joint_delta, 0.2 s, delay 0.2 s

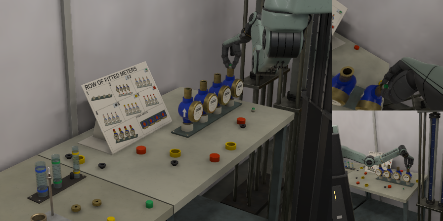R joints 103 58 56 28 -87 -43, 10 -767 216, 1 -2 -100, 57 -82 2, 10, tips 20 39 148, 31 68 150, 8 68 150, -14 52 67. Torso joints 650. Base. Camera 753 1593 941, -17 -92 -37, -98 18 0

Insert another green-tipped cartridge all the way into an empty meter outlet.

R500498494500506496490t501509498i499496499m500497499r500500500 B500500500
